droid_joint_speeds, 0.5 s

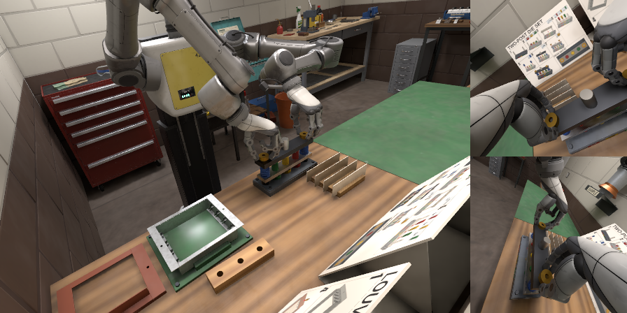R joints 133 30 -144 104 -128 -13 -100, 565 -31 128, 0 0 -100, 45 89 0, 26, tips 15 27 134, 26 69 136, 7 70 136, -11 43 71. L joints 65 56 -68 137 42 -95 95, 567 145 128, 0 0 -100, -100 -9 0, 25, tips 15 -27 135, 26 -69 136, 7 -68 136, -11 -44 71. Torso joints 712. Base. Camera 1066 -433 534, -73 44 -53, 58 80 -13

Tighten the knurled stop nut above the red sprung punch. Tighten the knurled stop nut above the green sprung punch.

[-0.04, 0.12, 0.17, 0.14, 0.31, 0.55, 0.08, 0.94, 0.007, 0.062, -0.021, -0.004, -0.025, -0.011, -0.001, -0.033, -0.013, 0.000, 0.000, -0.011, -0.08, 0.27, 0.07, -0.04, 0.16, 0.82, -1.00, 0.96, 0.007, -0.068, -0.024, -0.006, 0.036, -0.013, -0.002, 0.030, -0.016, 0.000, 0.000, -0.011, 0.000, 0.000, 0.000, 0.000]
